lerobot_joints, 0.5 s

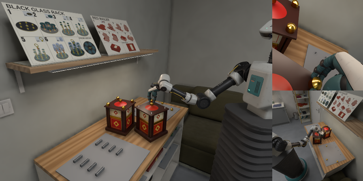R joints 42 5 76 -25 -94 47, 593 -354 236, 1 1 -100, 56 -83 0, 18, tips 14 29 124, 24 62 126, 6 62 124, -10 42 56, -22 42 51. Torso joints 443. Base. Camera 790 782 724, -5 -94 -33, -100 6 0
{"j1.pos": 42.2, "j2.pos": 5.2, "j3.pos": 75.7, "j4.pos": -24.8, "j5.pos": -93.5, "j6.pos": 46.7, "grip.pos": 18, "thumb_x.pos": 14.1, "thumb_y.pos": 29.5, "thumb_z.pos": 123.9, "index_x.pos": 24.1, "index_y.pos": 62.4, "index_z.pos": 125.7, "middle_x.pos": 6.0, "middle_y.pos": 61.7, "middle_z.pos": 124.3, "ring_x.pos": -10.0, "ring_y.pos": 42.1, "ring_z.pos": 56.1, "little_x.pos": -21.9, "little_y.pos": 42.0, "little_z.pos": 50.8, "t1.pos": 442.7, "forward.pos": 0.0, "left.pos": 0.0, "turn_left.pos": 0.0}

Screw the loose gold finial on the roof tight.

{"j1.pos": 60.6, "j2.pos": 1.8, "j3.pos": 38.7, "j4.pos": -36.1, "j5.pos": -107.5, "j6.pos": 97.7, "grip.pos": 3, "thumb_x.pos": 16.6, "thumb_y.pos": 36.3, "thumb_z.pos": 122.9, "index_x.pos": 23.1, "index_y.pos": 58.0, "index_z.pos": 124.6, "middle_x.pos": 6.0, "middle_y.pos": 59.7, "middle_z.pos": 124.3, "ring_x.pos": -10.5, "ring_y.pos": 41.6, "ring_z.pos": 56.7, "little_x.pos": -21.5, "little_y.pos": 42.0, "little_z.pos": 50.7, "t1.pos": 442.8, "forward.pos": 0.0, "left.pos": 0.1, "turn_left.pos": 0.0}
